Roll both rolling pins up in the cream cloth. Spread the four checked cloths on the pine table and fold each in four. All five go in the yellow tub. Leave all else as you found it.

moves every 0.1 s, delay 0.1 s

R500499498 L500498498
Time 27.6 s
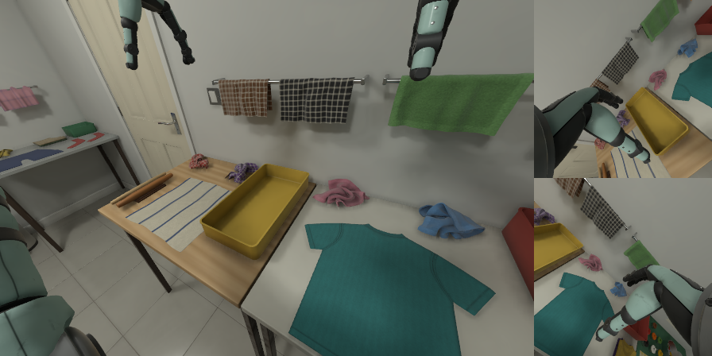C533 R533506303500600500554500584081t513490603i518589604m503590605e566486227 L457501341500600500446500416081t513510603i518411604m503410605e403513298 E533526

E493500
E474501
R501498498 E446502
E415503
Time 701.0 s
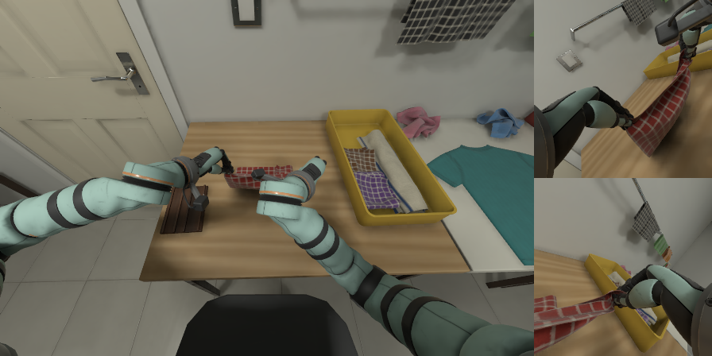C553 R527602327517587546573457554000t513540604i519544606m503538606e553619263 L474600328531591527464537414000t512461605i519457606m503462605e381579273 E500546

R502512490e502507487 L501513490501502501500
R502515488498499500500 L501516488501502501500
R502516488 L501518487501503502500
R502516488498500500500 L501518488
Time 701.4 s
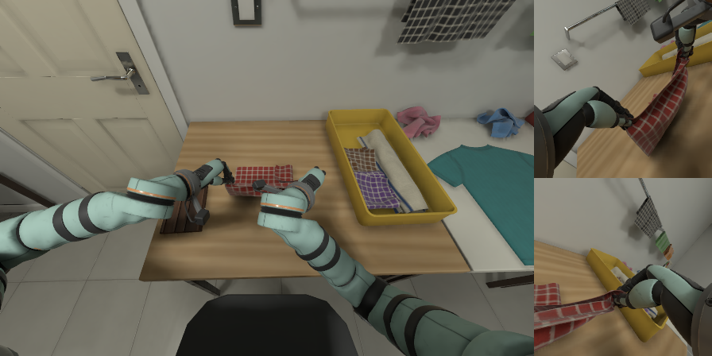C553 R527609323517588544572458555000t513540604i519544606m503538606e554622258 L474607323531591527462537416000t512461605i519457606m503462605e381582269 E500546

R501517488498500500500 L501518488501503501500
R501517488498499500500 L501518488501503501500
R502517488498499500500 L501518488501503502500
R502517488498500500500 L501519488501504503500
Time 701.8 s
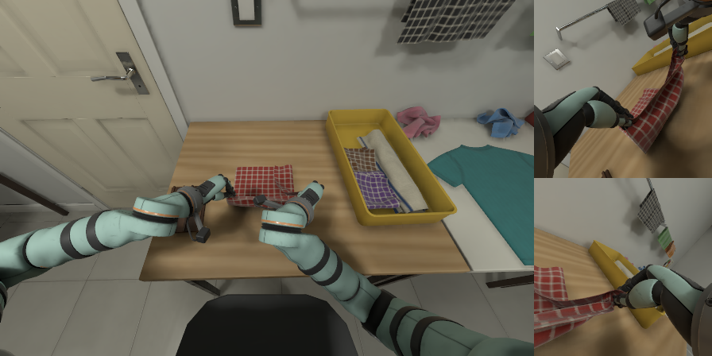C553 R527617318517589542572460557000t513540604i519544606m503538606e557624252 L474616318530592526457538418000t512461605i519457606m503462605e380587264 E500546

R502517489497500500500 L501519488501505503500
R502517489497500500500e508502491 L501518488501505502500
R502517488498500500500 L500518488501504502500
R502516488 L501518488e500506491
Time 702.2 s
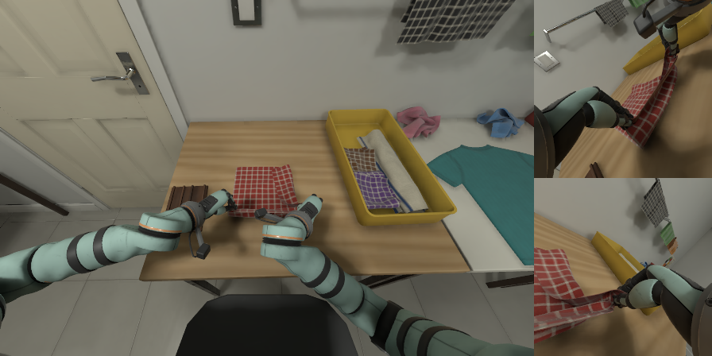C553 R528625313517591539572462558000t513540604i519544606m503538606e560626246 L474625313529592526450537422000t512461605i519456606m503462605e380591259 E500546

R502516487499499500500 L501518487501501501500
R502515487 L501517487
R501512489 L501512489
R502508492e501502489 L501508491
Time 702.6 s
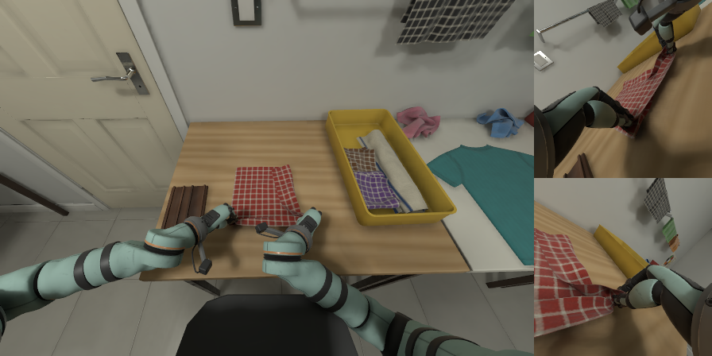C553 R528632308516591538571462559000t513540604i519544606m503538606e564626241 L474633308528592526449538423000t512461605i519456606m503462605e380595254 E500546

R502503495 L500504495
R501500498
hold
hold
R502498498499500501500 L501498497499499501500
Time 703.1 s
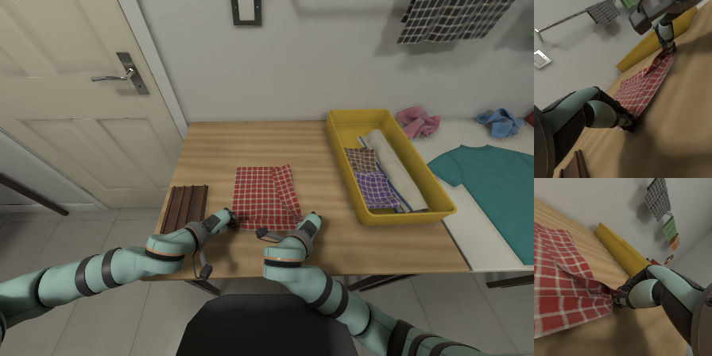C553 R528634306516591538572463559000t513540604i519544606m503538606e564627238 L474635307528592526449538423000t512461605i519456606m503462605e380596252 E500546

R503498496 L501498494498498502500
R503499494499500501500 L501499493497497502500
R502499494499500501500t504531481i496475486 L501499492497497502500t505466480i496524487m502510493
R503498497499499501500t503522488i497482491m501493495 L501498493497497502500t504475487i497520490m501505496
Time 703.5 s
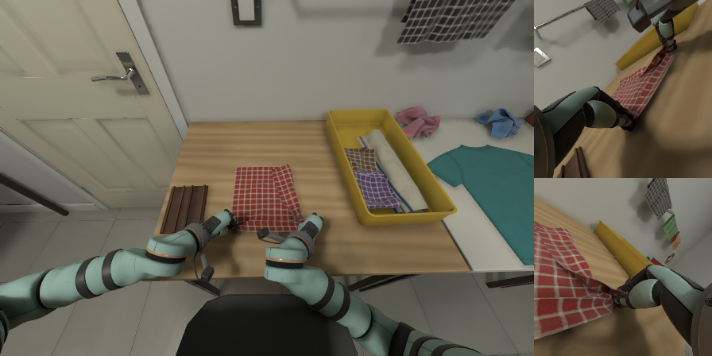C553 R529634305515592537572465559000t513540604i519544606m503538606e564627236 L474635305525594524451534420000t512461605i519456606m503462605e381597251 E500546

R505498499498499501500t501509496i498490496m501499498 L501498495497497502500t502489495i498511495m501501498
R507498500498500501500t500492500i499503499m500509499 L501498496498497502500t500507500i499496500m500492501
R507498501499500501500t499495500i499499499m499505499 L501498497498497502500t500504500i499501499m500497500
R506499502499500501500t499489500i498504498m499511500 L501498497497497502500t499511500i498498498m500491500
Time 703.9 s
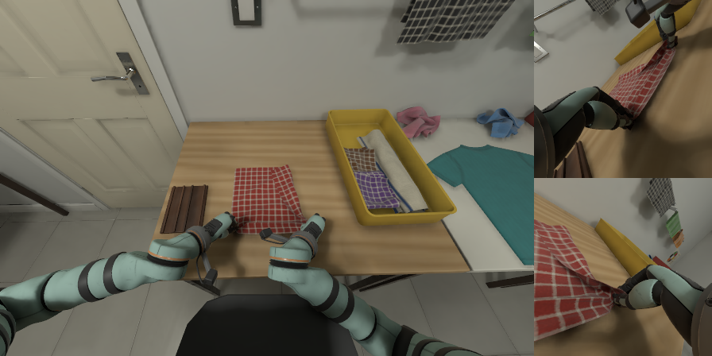C553 R530634304513593535572467561000t514538604i519545606m504540605e565627236 L474635303522595522454530417000t513460604i519454606m503460605e383600251 E500546

R506498502499500502500t498493501i499501499m499506501 L501498497497497501500t499507500i499502498m500495500
R506498502499499502500t498489500i499508499m500510500 L501499497497497501500t500512499i499496498m501490500
R506498502499499501500t499496500i500504500m500503500 L501499497497497502500t500504500i500497500m500497500
R506498502499500501500t500494500i500508501m501507500 L501498498497498502500t500507500i500492501m500493500
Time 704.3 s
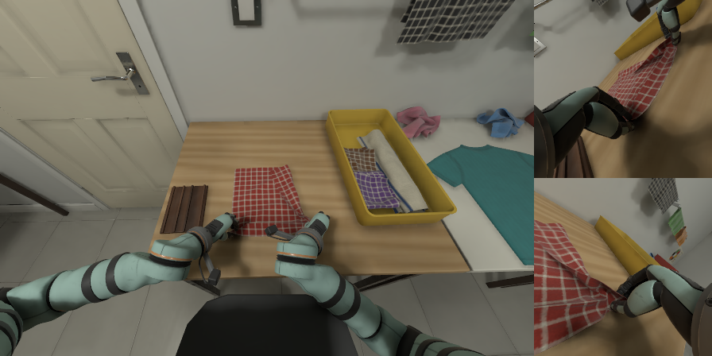C553 R532634305510594533573470562009t512528605i517548605m503550605e567627236 L474635301519597518457525413005t512470604i517453604m503451605e385601251 E500546

R505498501499500501500t501492500i500510501m500509500 L501497498498498501500t500509500i500488501m500490500
R503499500 L501494498499498501500t500512501i500486501m500487501
Rm500505500 L501489498m500491500
L501486499500500500500
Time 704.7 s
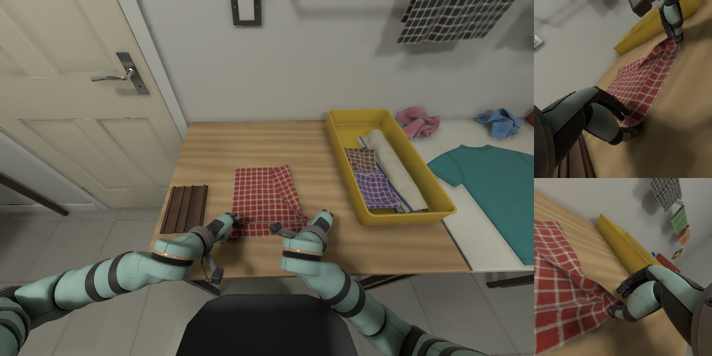C553 R534634306509594532573472562027t513520605i517559605m503560605e569627236 L474634301516597515459521411027t512480604i517441605m503441605e386603252 E500546

L500485499t500502500
L500490499e499495506
hold
L501498499
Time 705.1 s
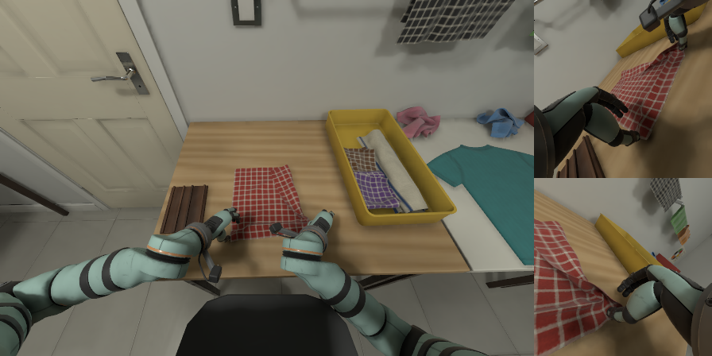C553 R534634306509594532573472562031t513518604i517561605m503561605e569627236 L474629301516597515459521411036t512485605i517436606m503436605e386602254 E500546

hold
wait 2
R500499500
R499499500
hold
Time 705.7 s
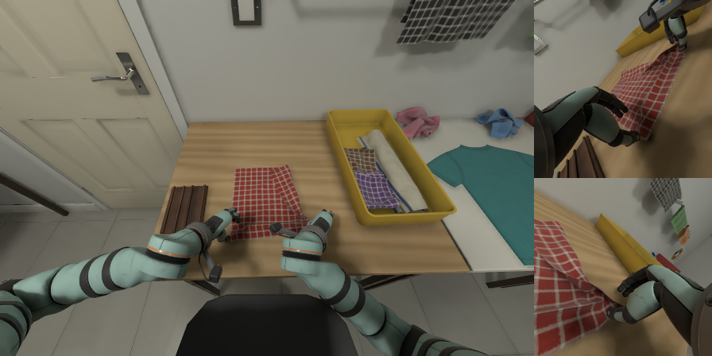C553 R534634307509594532573472562031t513518604i517561605m503561605e569627236 L474629301516597515459521411036t512485605i517436606m503436605e386602255 E500546

hold
hold
R501492499499499501500 L501495506499500500500
R501485500499497501500t500502500i500498500m500498500 L501491513498500501500
R501481503498495500500t500505499i500497499m500499500e500499509 L501488518497499501500
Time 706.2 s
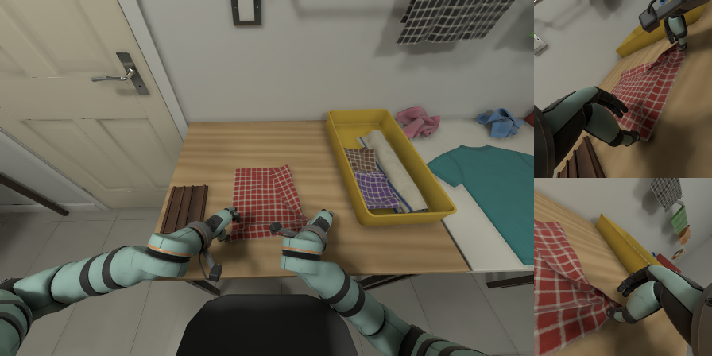C553 R534633307508595531573473563031t513518604i517561605m503561605e568627236 L475628302516598515459520411036t512485605i517436606m503436605e386601256 E500546

R501479504498493500500t500503500i500497500m500498500 L502487522496499501500
R500484506498492501500t500503500m500499500 L502490524495499501500
R500491508498491501500t500508498i500495499m500498499 L502494524496499500500
R497494511497489500500t500501500i500498500m500497500 L502497524497499500500
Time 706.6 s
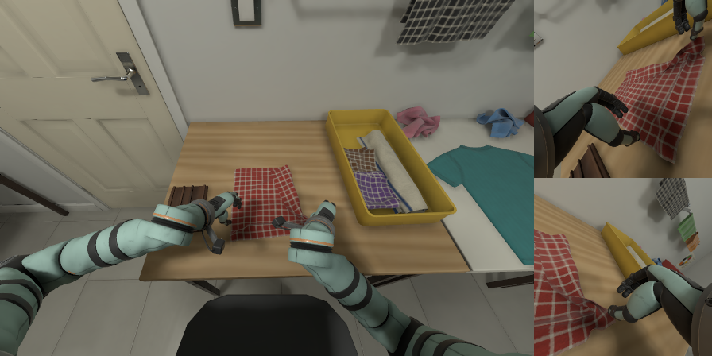C553 R534625309505596529566476571025t513521604i517558605m503559605e568626240 L475624311515599509460514409036t512485605i517436606m503436605e389597266 E500546

R494495515497488500500t500506499i500495499m500498500 L502498525496499501500
R490497519497486501500t500498501i501500501m500500501e514491527 L502499526496499501500
R488497523497485501500t500501501i501498501m500496501e516488531 L502500526497498500500
R486496525498485501500e514485533 L503501525497498500500
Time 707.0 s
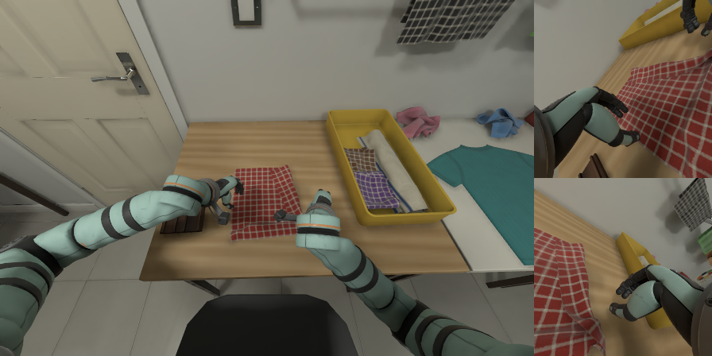C553 R531624315499597524552480583017t513526604i517554605m503557605e573623249 L476624323514599503462508408036t512485605i517436606m503436605e392594273 E500546

R484497526498484501500t500503501i500496500m500495500 L503500524497499501500
R483497528497483501500t500505499i499494499m500498499 L502500523497499501500
R483497529497483501500t501512496i499490497m500496498 L502501522498499500500
R483497528497484501500t500502499i500498499m500499499 L502502521499499500500
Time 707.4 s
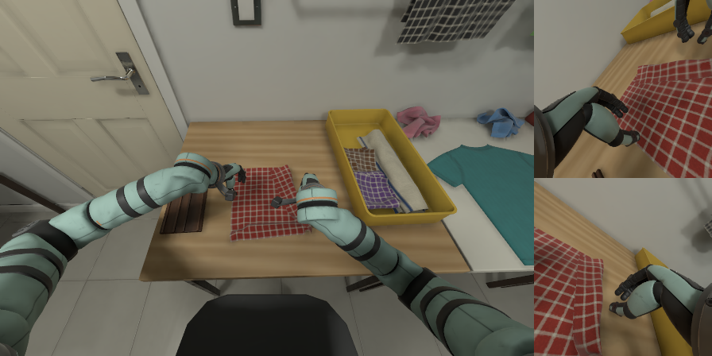C553 R523623327493598519530484594012t513527605i518551606m504553605e578616263 L477625334513599497464502407036t512485605i517436606m503436605e397592280 E500546

R483498527497484501500t500505499i500497499m500498500e508476530 L502502519499499500500
R484498526497484500500t499495502i500503501m500500501e507476528 L502502517499499500500
R486499524497485500500t500498501i500501501m500501501 L501502515
R485503524497484500500t501507498i500495499m500497499 L501503514
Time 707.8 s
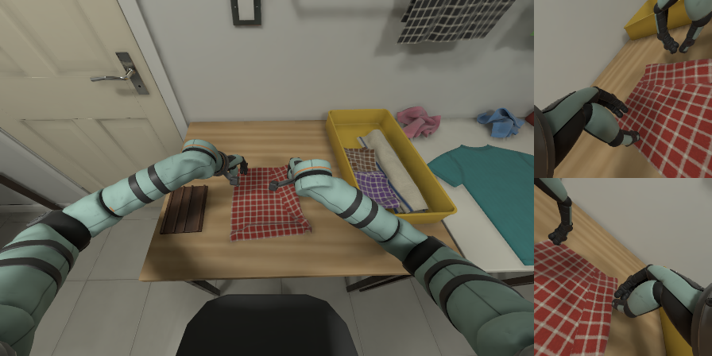C553 R516623340490599512506489599004t513532603i517547604m504551605e581606276 L478626343513599495465500406036t512485605i517436606m503436605e401591284 E500546

R484508525497483500500t500499500i500501500m500499500 L502504514
R486511524497485499500t500504499i500499499m500498499 L502506512
R488513521497487499500t499497502i500503501m500499501 L501507510
R491513514498491500500t499500500i500499500m500499500 L500507507
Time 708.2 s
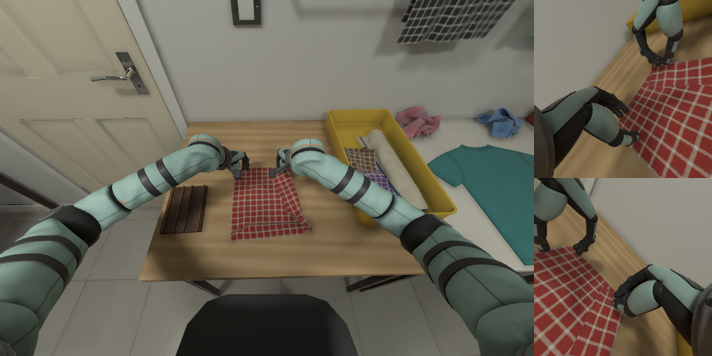C553 R509626351489599504482494598003t513533603i517546604m504550605e579599284 L478629349513599495465500406036t512485605i517436606m503436605e404591286 E500546

R495511507500496500500t500507498i500495499m500498500 L500507503
R497510503t500498500i500501500m500499500 L501507500
R499509501t500497501i500502501 L501507500
R500507500500500500500 L500505500
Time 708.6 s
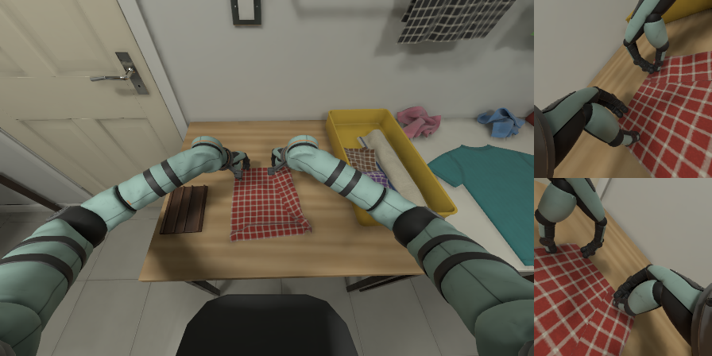C553 R506632355489599501474496596000t513535603i518545604m504548605e576598286 L479633351513599495465500406036t512485605i517436606m503436605e406592286 E500546

R500505500 L500503499
L500501499
hold
hold
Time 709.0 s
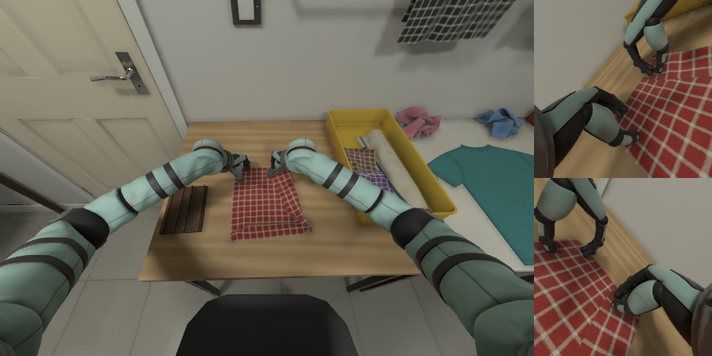C553 R506635356490599501474496596004t513531604i518548605m504548605e575598286 L479635352513599495465500406036t512485605i517436606m503436605e407593285 E500546

L500499499
L500500499
R500499499 L501501499
L501501499
L501501499
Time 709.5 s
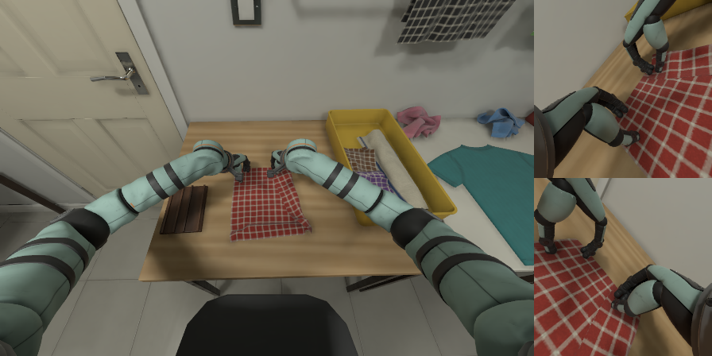C553 R506635356489599501474496596004t513531604i518548605m504548605e575598286 L479636352513599495465500406036t512485605i517436606m503436605e407594285 E500546

L501501498
L500501498m500499501
hold
L500502499
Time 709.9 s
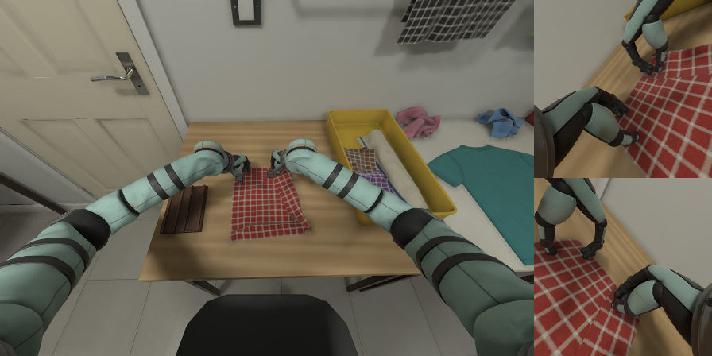C553 R506635356489599501474496596004t513531604i518548605m504548605e575598286 L479636352513599496465501406036t512485605i517436606m503436604e407594285 E500546

Lt501501500
hold
Lm500499502
hold
Lm500498502
hold
hold
R500499499 Lm500497502
R500500499
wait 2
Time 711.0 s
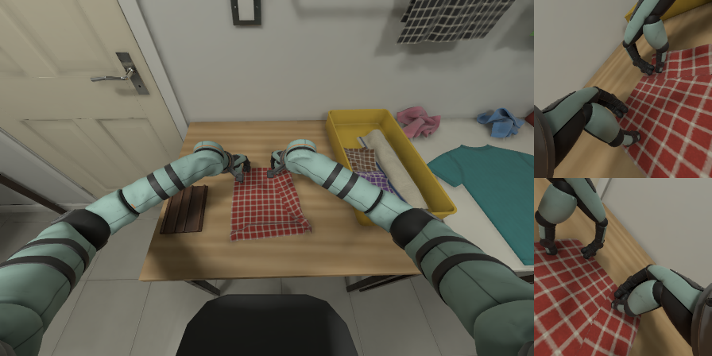C553 R506635356489599501474496596004t513531604i518548605m504548605e575599286 L479636352513599496465501406037t513486605i517436606m504437605e407594285 E500546

hold
R501499500 Lm500496502
R503499500
R505499501
R508500501
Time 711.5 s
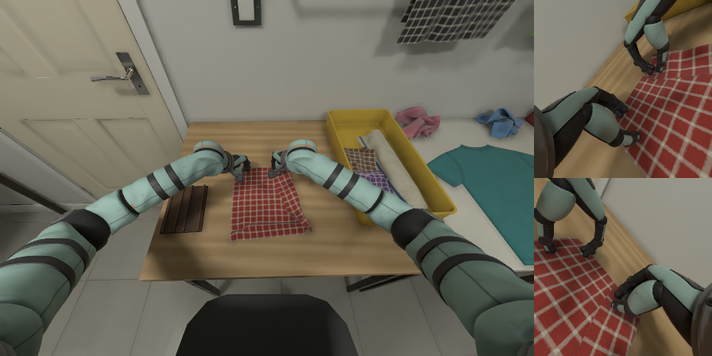C553 R507635356489599501474496596004t513531604i518548605m504548605e576599286 L479636352513599496465501406037t513486605i517436606m504437605e407594285 E500546

R511501502 L501502499m499496501
R513500502
R513500502
R514501502 Lm500495502
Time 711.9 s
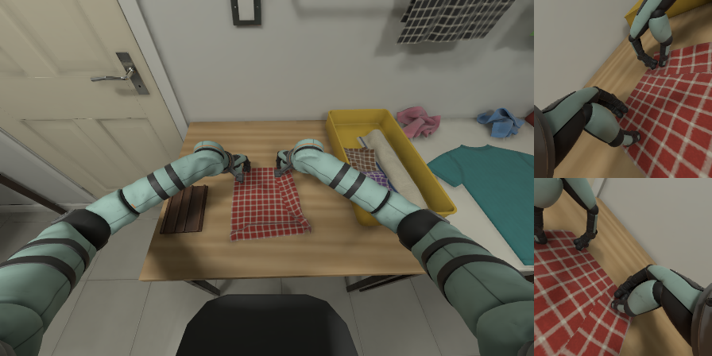C553 R512636357489599501474496596004t513531604i518548605m504548605e578598285 L479636352513599496465501406037t513486605i517436606m503437605e407594285 E500546

R515501502
R513501502 L500502499
R511501502m500501501 L500503499
R507501501
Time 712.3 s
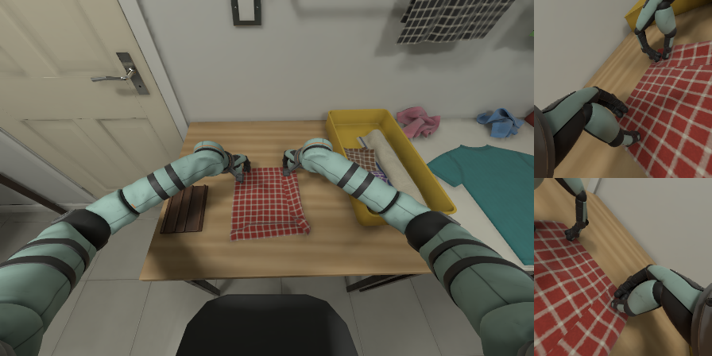C553 R517636358489599501474496596003t514531604i518548605m504547604e582598285 L479636352513599496465501406037t513486605i517436606m503436605e407594286 E500546

R503501500t499499500
hold
R501501500t498499501m499502502
hold
R503501500t498498501
R505501500t498498500m500503502
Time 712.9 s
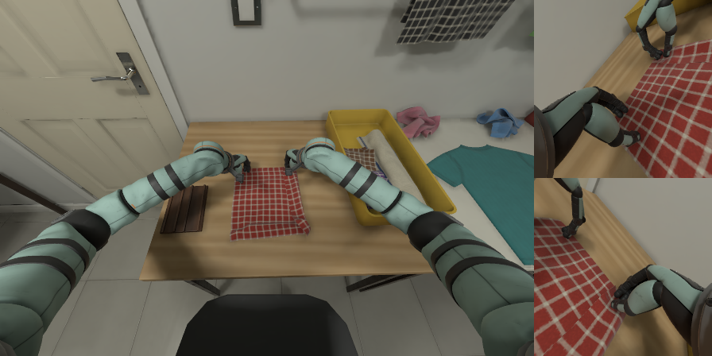C553 R518636359489599501474496596003t513531605i518548605m503547605e583597284 L479636352513599496465501406037t513486605i517436606m503436605e407594286 E500546

R508501501
R510502501
R512502501m500503501
R513502501m500504501
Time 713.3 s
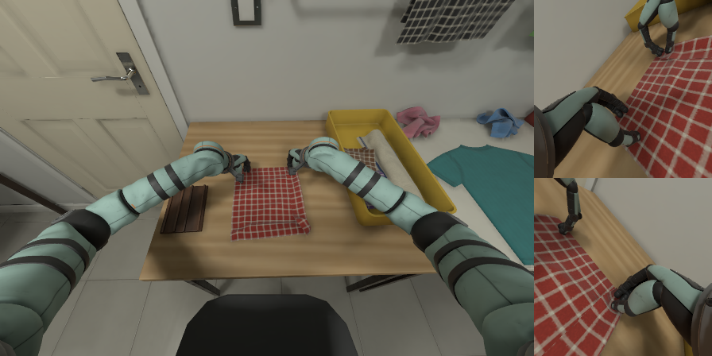C553 R521636359489599501474496596004t512531605i518548605m504547605e585597284 L479636352513599496465501406037t513486605i517436606m503436605e407594286 E500546

R513503501 Lm500496501
R513502501
R513502501t499499500
R513502502m499503502
